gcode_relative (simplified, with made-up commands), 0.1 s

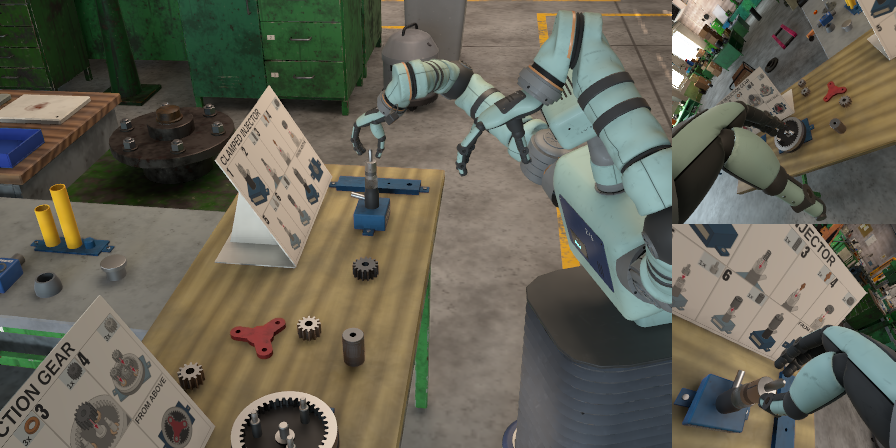R 517 -325 185, -1 0 -100, 74 -68 -1, 31, tips 12 17 104, 18 61 105, 3 61 105. L 424 171 393, 0 0 -100, -100 0 0, 81, tips 13 10 103, 18 -89 104, 3 -90 105. Base. Camera 780 1052 880, -11 -84 -53, -99 16 -5

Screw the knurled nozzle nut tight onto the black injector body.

T1 G91 G1 X4.4 Y15.1 Z6.7 A-0.1 B-0.1 C1.2 S50.2
T1 M100 (thumb) 0.0 -2.2 0.0
T1 M100 (index) 0.0 2.3 0.0
T1 M100 (middle) 0.0 2.5 0.0
